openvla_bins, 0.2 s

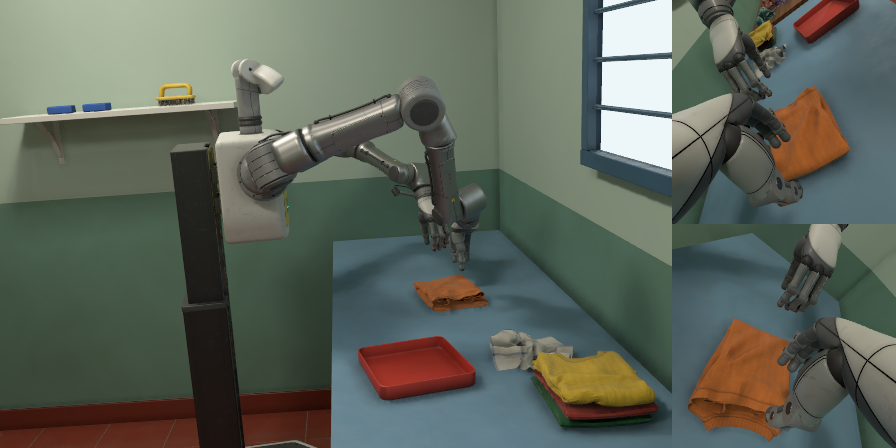R 355 109 1902, 6 97 25, 5 -26 97, 55, tips 13 15 134, 25 86 135, 6 87 135, -12 87 132. L 302 62 2093, 8 97 24, -31 -20 93, 55, tips 13 -15 134, 25 -86 135, 7 -86 135, -11 -87 131. Base. Camera 1482, -7 -97 -22

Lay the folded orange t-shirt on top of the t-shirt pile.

144 125 150 120 126 126 137 128 128 128 128 128 128 128 128 128 128 128 128 107 134 138 122 129 127 135 128 128 128 128 128 128 128 128 128 128 128 128 128 128 128
